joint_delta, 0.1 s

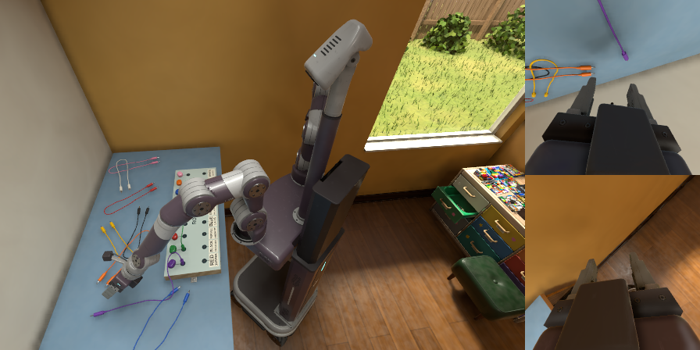R joints 62 -10 26 124 2 7 12, 234 -516 260, 26 -48 -84, -95 -28 -13, 60. L joints 66 -2 82 63 114 10 24, 293 617 115, 41 51 -75, -43 84 34, 59. Torso joints 670. Base. Camera -296 585 1043, 44 -56 -70, -76 -65 5

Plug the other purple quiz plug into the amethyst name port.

R500496495500495509505500 L520584527372649549508500 T496
